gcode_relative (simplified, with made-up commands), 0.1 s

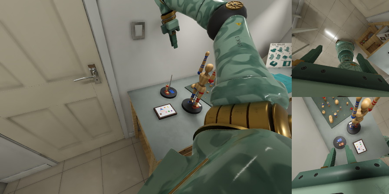R 448 -609 392, -24 -31 -92, -78 62 -1, 30. L 418 201 380, 0 0 -100, 0 -100 0, 110. Base. Head -46 42. Camera 137 -59 550, 51 -53 -67, -72 -70 0

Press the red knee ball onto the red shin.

M100 (base) -2.5 -5.7 0.0
